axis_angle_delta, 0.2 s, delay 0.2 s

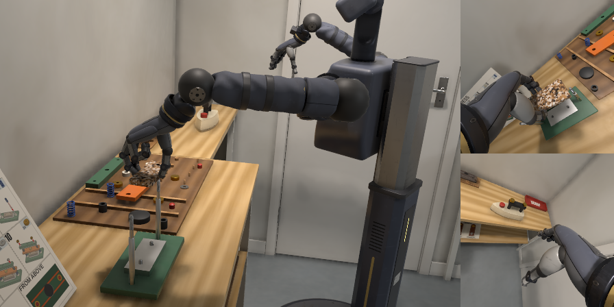R 539 -325 279, 0 0 -100, 100 1 0, 96, tips 15 -12 123, 21 106 124, 4 106 125, -13 107 122, -28 104 102. L 161 741 224, 0 1 -100, -89 -45 -1, 43, tips 15 -16 124, 24 -74 126, 7 -74 125, -10 -42 56, -22 -42 51. Base. Camera -587 1397 621, 59 -74 -33, -77 -64 6

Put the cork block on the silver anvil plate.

right position: 0.0 0.0 0.0
left position: -1.8 2.5 -8.5; rotation: 0.02 0.13 0.99 4.7; gripper: 2.8; thumb: 0.1 -1.8 -0.3; index: -0.1 0.9 -0.1; middle: 0.0 0.9 -0.2; ring: 0.0 0.0 0.0; little: 0.1 0.1 0.1
base: 0.0 0.0 0.0
